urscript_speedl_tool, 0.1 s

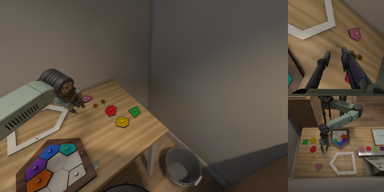R -332 445 413, -22 90 38, 39 -27 88, 32. Base. Camera 532, 0 66 75, 100 0 0

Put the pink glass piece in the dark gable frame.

speedl(in_tool([0.031, 0.181, 0.086, -0.41, 0.34, -0.93]), a=5)
rq_move(187)
set_base([0.000, 0.000, 0.00])
